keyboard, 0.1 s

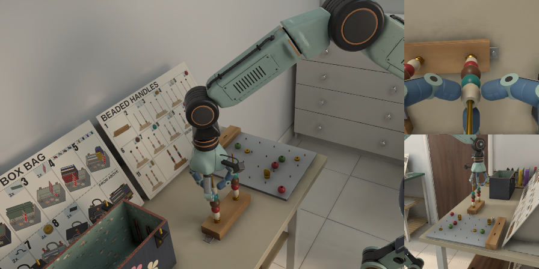R -42 670 727, 1 100 0, -93 1 -37, 24, tips 0 -20 132, 17 10 132, -17 9 133. Base. Camera 1610, -6 56 83, 99 10 0

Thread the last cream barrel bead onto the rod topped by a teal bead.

> r2 z2
